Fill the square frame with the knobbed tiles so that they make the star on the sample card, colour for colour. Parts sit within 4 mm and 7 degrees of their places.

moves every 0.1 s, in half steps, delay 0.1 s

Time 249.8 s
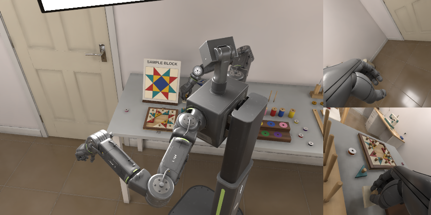C540 R537786608500600501414500448005t512531604i520547605m505549605r492535549l482534545e621709609 L417739443500600500589500454017t513475604i520446605m505446605r492467556l482467550e494713386

R492450430
R469464414498498499500
R445472406498496499500
R418482404498494499500e410484536
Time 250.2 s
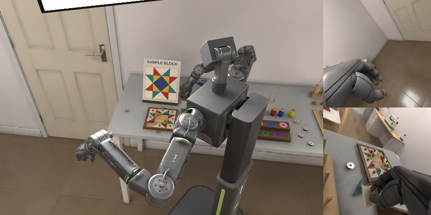C540 R533780596500600501415500448005t512531604i520547605m505549605r492535549l482535545e620708609 L417739443500600500589501454017t513475604i520446605m505446605r492467556l482467550e494713386

R398488405500492500500e376480537
R387492408499492502500e353476536
R381496412499490502500
R381498414499492502500
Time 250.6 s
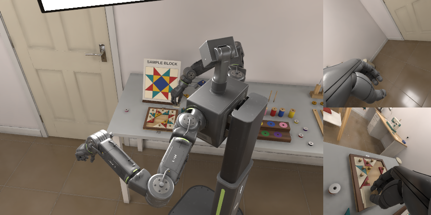C540 R516778582501600501417501444005t512531604i520547605m505549605r492535549l482535545e599704615 L417739443500600500589501454017t513475604i520446605m505446605r492467556l482467550e494712386

R379502414499492502500
R378506416499492502500e341504485
R377510419499492502500e346506475 Le497506501
R384514424499492502500e358512466
